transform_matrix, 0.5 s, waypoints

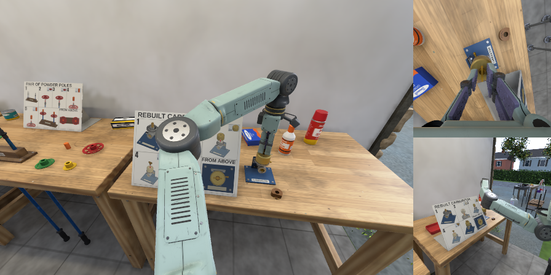R 769 -186 148, 0 0 -100, -91 42 0, 19. Base. Head 4 32. Camera 245 6 513, 85 6 -53, 7 -100 0
matrix: -0.416 -0.909 -0.001 0.769 -0.909 0.416 0.000 -0.186 0.000 0.001 -1.000 0.148; gripper: 0.019
base: 0.000 0.000 0.000
head: 0.070 0.560

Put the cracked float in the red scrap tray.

matrix: 0.044 -0.999 -0.001 0.770 -0.999 -0.044 0.000 -0.186 0.000 0.001 -1.000 0.148; gripper: 0.045
